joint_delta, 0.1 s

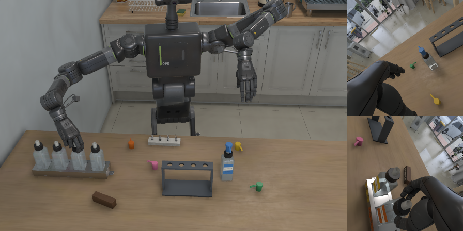R joints 57 65 -46 71 97 -69 -41, 514 -460 1022, -1 0 -100, 78 62 -1, 41, tips 16 19 124, 24 75 126, 6 75 126, -10 41 63, -21 38 57. L joints -15 124 27 125 90 -54 58, 407 275 1187, 0 0 -100, -100 0 0, 96, tips 15 12 123, 21 -106 124, 4 -106 125, -13 -107 122, -28 -104 102. Torso joints 374. Base. Camera 1732 -91 2014, -82 4 -57, 6 100 -2

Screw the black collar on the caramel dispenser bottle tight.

R533454508409537403323501t500500500i500500500m500500500r500500501l500500502 L501500500501500500500500 B500500500
